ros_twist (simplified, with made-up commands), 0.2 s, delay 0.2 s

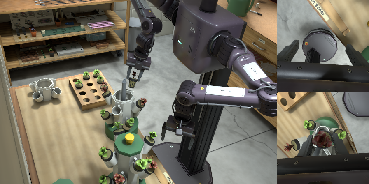R 361 -65 292, 17 -8 -98, -88 44 -19, 44. L 323 305 189, 0 0 -100, 69 -72 0, 110. Base. Camera 926 983 1138, -39 -68 -62, -89 44 8

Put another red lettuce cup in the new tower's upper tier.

right_twist: {linear: {x: 0.019, y: -0.006, z: -0.079}, angular: {x: 0.00, y: 0.00, z: 0.00}}
right_gripper: {position: 0.038}
left_twist: {linear: {x: 0.001, y: -0.003, z: 0.001}, angular: {x: 0.00, y: 0.00, z: 0.00}}
left_gripper: {position: 0.110}
cmd_vel: {linear: {x: 0.000, y: 0.000}, angular: {z: 0.00}}
